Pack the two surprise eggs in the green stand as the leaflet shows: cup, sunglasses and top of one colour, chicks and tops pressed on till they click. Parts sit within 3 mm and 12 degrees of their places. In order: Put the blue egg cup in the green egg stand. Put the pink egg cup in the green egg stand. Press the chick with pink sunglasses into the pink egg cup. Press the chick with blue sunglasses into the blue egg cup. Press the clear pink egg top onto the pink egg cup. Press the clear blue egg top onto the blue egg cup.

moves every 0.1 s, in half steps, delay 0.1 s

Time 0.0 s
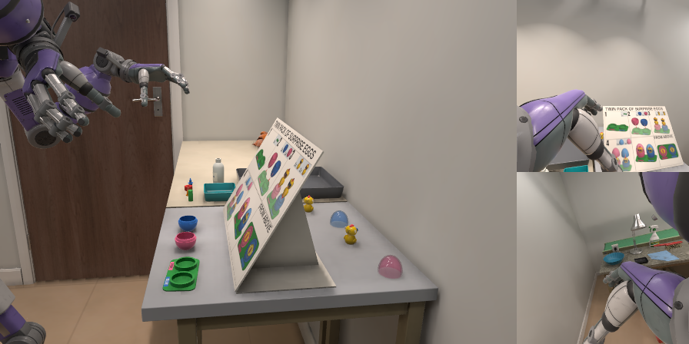C516 R441519396574567497495500400096t515488623i521606624m504606625r487607622e404461357 L435521523545566440411539476096t515512623i521394624m504394625r487393622e337550544

hold
B501501498
B502504494
B504509488
B506514482
B509518477
B511522472
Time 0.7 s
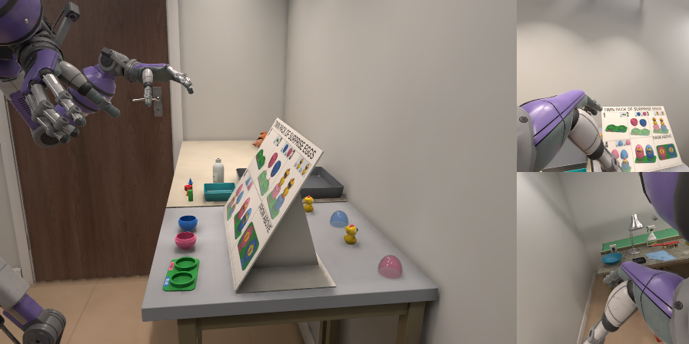C516 R440519396574567494492501400096t515488623i521606624m504606625r487607622e402461358 L439520523544566439411539479096t515512623i521394624m504394625r487393622e341550548

B513526467
B515529462
B516532457
B517534454
B519536452
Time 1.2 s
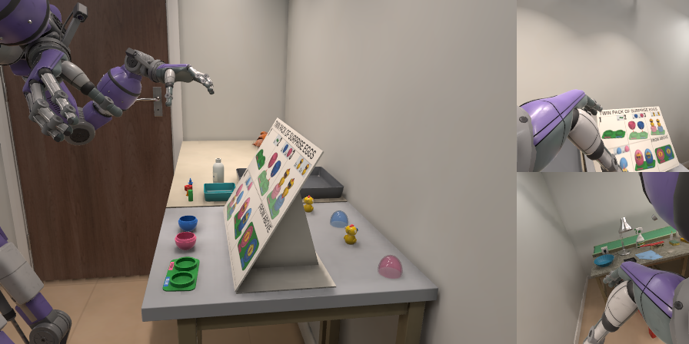C516 R439519397573567485480500402096t515488623i521606624m504606625r487607622e397461364 L454521523535566434409539490096t515512623i521394624m504394625r487393622e360550559

B520536451
B520537450
B520538448
B519537450
B519536452
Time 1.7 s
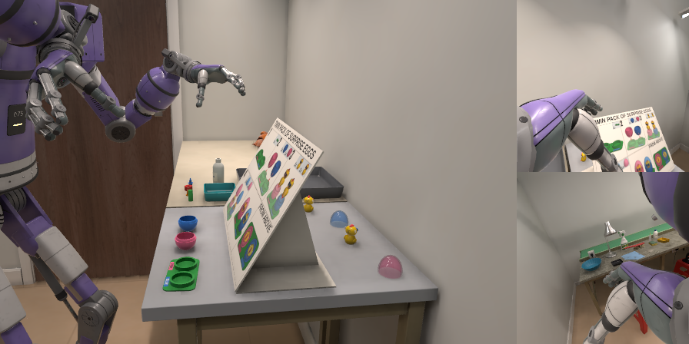C516 R438519397569567472462501408096t515488623i521606624m504606625r487607622e390461373 L475521519522566428408539507096t515512623i521394624m504394625r487393622e390550572

B518535453
B518535454
B516531459
B514528463
B512525466
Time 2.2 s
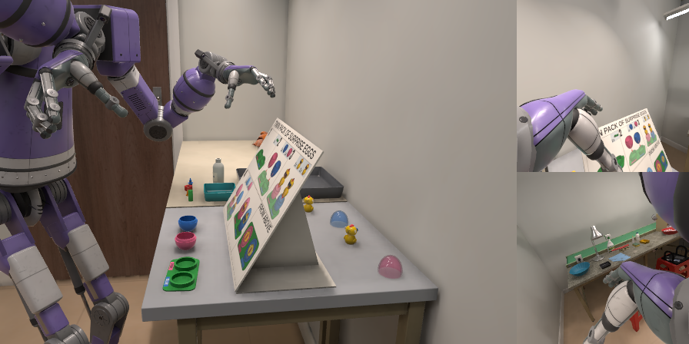C516 R437519398564567462448500415096t515488623i521606624m504606625r487607622e385461382 L493521513511566425410539521096t515512623i521394624m504394625r487393622e419550579

B511522471
B509518476
B507513482
B504509488
hold
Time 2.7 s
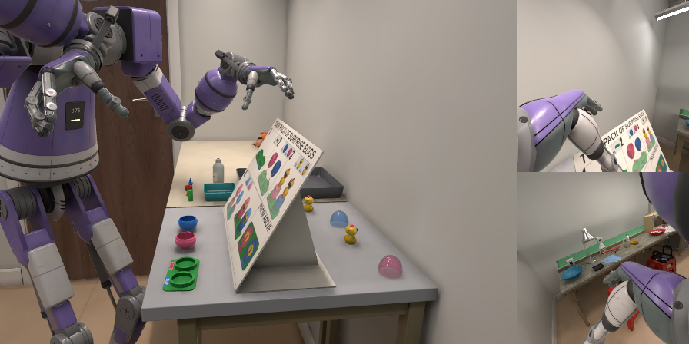C516 R436519399559567455439500421096t515488623i521606624m504606625r487607622e383461388 L504521507503566425413539531096t515512623i521394624m504394625r487393622e436550580

hold
hold
hold
hold
hold
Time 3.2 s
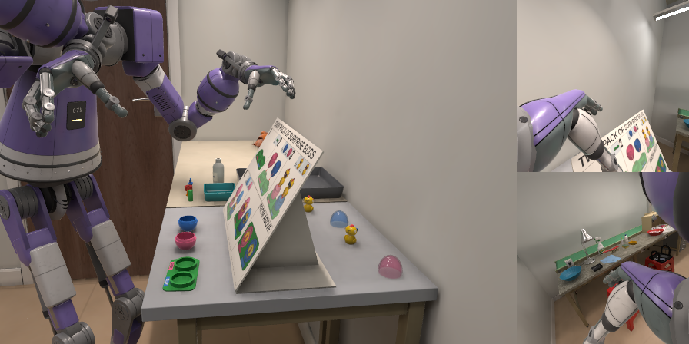C516 R435519399558567454438500422096t515488623i521606624m504606625r487607622e383461389 L505521505502566425414539532096t515512623i521394624m504394625r487393622e437550580

hold
hold
E504503
E524518
E552540
E576558
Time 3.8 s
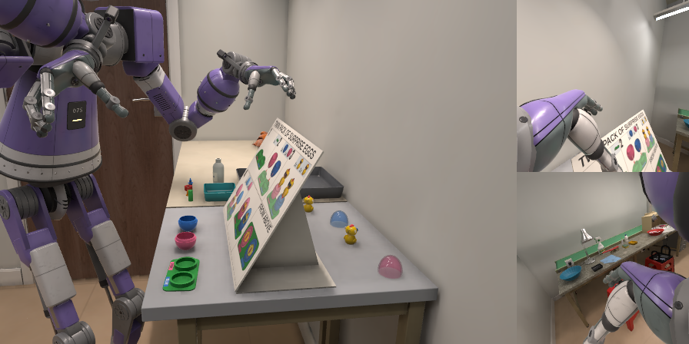C516 R435519399558567454438500422096t515488623i521606624m504606625r487607622e383461389 L505521506502566425414539532096t515512623i521394624m504394625r487393622e437550580

E580561
E561547
hold
hold
hold
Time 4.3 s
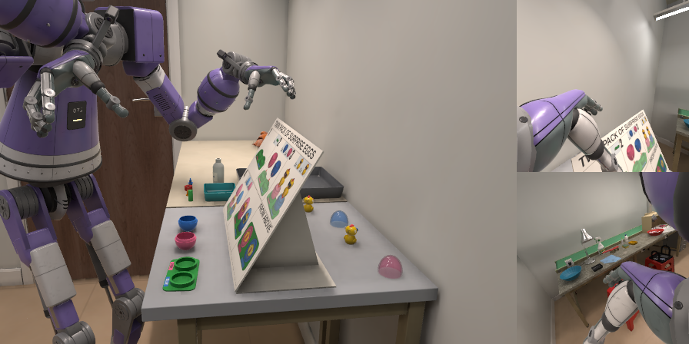C516 R435519399558567454438500422096t515488623i521606624m504606625r487607622e383461389 L505521506502566425414539532096t515512623i521394624m504394625r487393622e437550580

hold
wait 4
Li501500500r500513502
Li502500500m501500500r501546492
Lm502500500r502561468
Li502500500r502550450
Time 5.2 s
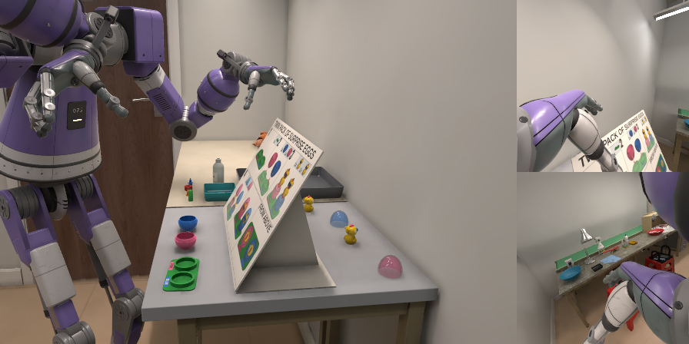C516 R435519399558567454438500422096t515488623i521606624m504606625r487607622e383461389 L505521506502566425414539532096t515512623i522395624m504394625r488411623e437550580

Lr502523457
hold
hold
Lr500499495
L500500498
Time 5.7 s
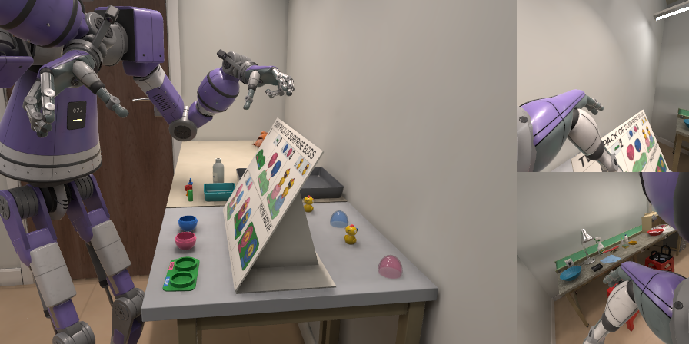C516 R435519399558567454438500422096t515488623i521606624m504606625r487607622e383461389 L505521506502566425414539532096t515512623i524395624m506394625r490461571e437550580

L498500490501504498500r500499497
L493500479503508495500
L490500467504512493500r500500499
L486500456505516488500
L481502445508522484500
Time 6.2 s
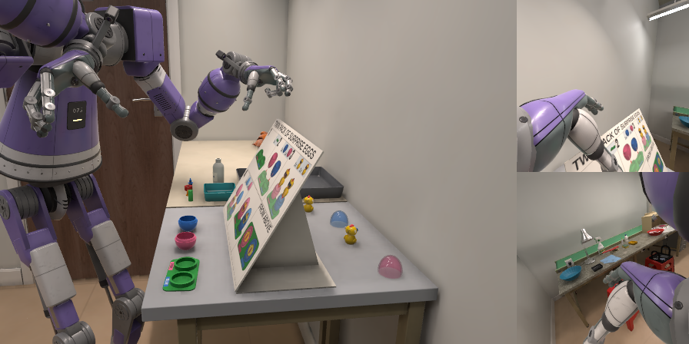C516 R435519399558567454438500422096t515488623i521606624m504606625r487607622e383461389 L504521502500567426417541537096t515512623i524395624m506394625r490460566e439549579

L472504435510526481500
L467506428511530479500
L462510425513532476500e538482489
L453514421514536474500e543476492
L447520422516538472500e543476490
